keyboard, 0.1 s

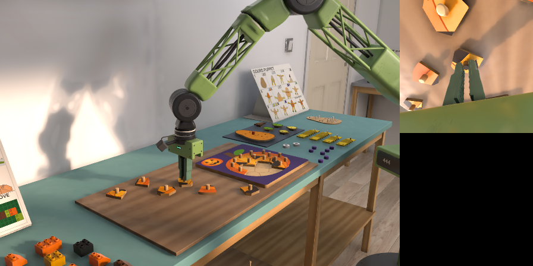R -45 476 1121, 0 100 0, -71 0 71, 11. Base. Camera 497, 0 28 96, 100 0 0

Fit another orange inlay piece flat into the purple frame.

> r6 x3
